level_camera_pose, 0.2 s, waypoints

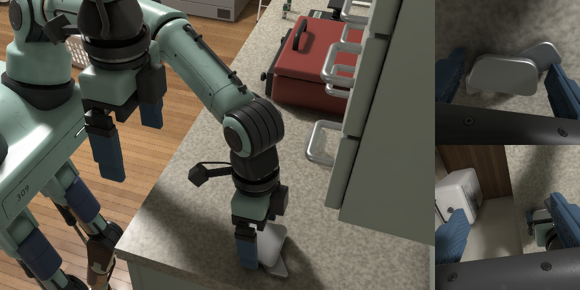R -102 364 413, 0 100 0, 33 0 94, 94. L 73 594 444, 10 99 -4, 36 0 93, 93. Camera 1479, 1 66 75, 100 -1 0
R474591353500600500533500594094 L518648361510599496536500593093

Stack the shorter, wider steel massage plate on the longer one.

L518648361510599496536500593094
